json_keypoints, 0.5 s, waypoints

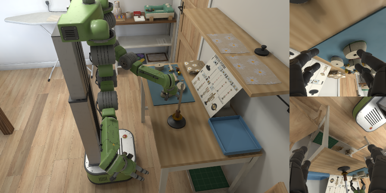R 178 -568 121, 36 37 -86, -64 76 6, 126, tips 18 -74 147, 18 74 147, -18 74 147, -18 -74 147. L 508 -53 111, 32 45 -84, -81 58 0, 81, tips 19 48 146, 18 -49 147, -18 -49 146, -18 49 147. Base. Camera 154 -1090 1049, 11 74 -67, 99 -14 1
{"right": {"points": [135.0, -612.9, 223.3, 225.1, -624.3, 116.1, 131.2, -512.7, 124.9], "thumb": [18.4, -73.8, 146.7], "index": [18.4, 73.7, 146.7], "middle": [-18.4, 73.7, 146.7], "ring": [-18.4, -73.7, 146.7]}, "left": {"points": [469.9, -106.4, 211.2, 467.1, -23.1, 111.2, 549.2, -82.1, 110.8], "thumb": [18.5, 48.5, 146.4], "index": [18.4, -48.6, 146.5], "middle": [-18.4, -48.6, 146.3], "ring": [-18.4, 48.8, 146.7]}, "base": [0.0, 0.0, 0.000]}

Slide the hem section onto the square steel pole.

{"right": {"points": [134.7, -612.0, 223.7, 224.8, -623.5, 116.5, 130.9, -511.9, 125.2], "index": [18.4, 73.6, 146.7], "middle": [-18.4, 73.6, 146.7], "ring": [-18.4, -73.6, 146.7]}, "left": {"points": [604.4, 27.2, 192.1, 570.5, 95.6, 86.5, 668.0, 68.3, 86.1], "thumb": [18.5, 48.1, 146.4], "index": [18.4, -49.0, 146.5], "middle": [-18.4, -48.9, 146.3], "ring": [-18.4, 48.7, 146.5]}, "base": [-0.1, 0.1, 0.000]}
